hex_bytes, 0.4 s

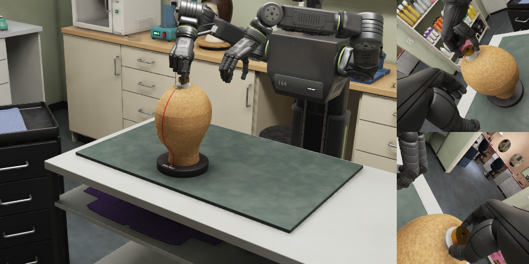R -29 437 1560, -3 100 0, -19 -1 -98, 19, tips 13 20 105, 12 66 106, 5 38 58, -9 35 52, -18 34 47. L 114 427 1551, 0 100 1, 91 0 41, 45, tips 13 -10 104, 18 -68 105, 3 -68 106, -11 -69 102, -23 -70 91. Base. Camera 1591, 1 36 93, 100 -2 0

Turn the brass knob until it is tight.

800800800800800800ECF75D8817F78A37787F580080080080080080080080080080080080080080080070D800800800800800800800800800800800800800800800800800800
